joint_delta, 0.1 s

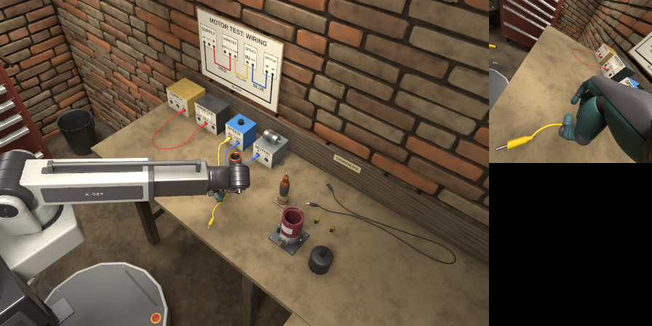R joints 36 81 134 34 -99 -106, 536 -237 910, -10 6 -99, 30 95 3, 8, tips 17 29 104, 18 67 105, 6 36 87, -9 31 78, -18 32 70. Torso joints 704. Base. Camera 11 -858 1957, 50 45 -74, 68 -73 1

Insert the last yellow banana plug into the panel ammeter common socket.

R495492527410400340499t500500499i500500500m500500500r500500500l500500500 B500500500
